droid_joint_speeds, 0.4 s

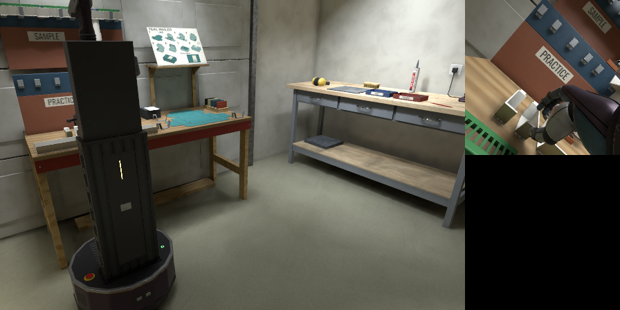R joints 73 13 -122 89 -1 -74 122, 567 11 814, 48 0 -88, 88 0 48, 30, tips 12 18 105, 20 61 105, 5 60 105, -8 34 56, -18 33 50. Torso joints 673. Base. Camera -1380 335 1301, 74 -57 -36, -61 -80 1

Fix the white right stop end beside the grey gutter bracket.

[-0.01, 0.00, 0.00, -0.01, 0.00, 0.01, 0.00, 0.63, 0.000, 0.000, 0.000, 0.000, 0.000, 0.000, 0.000, 0.000, 0.000, 0.000, 0.000, 0.000, 0.000, 0.000, 0.000, 0.000, 0.000, 0.000, 0.000]
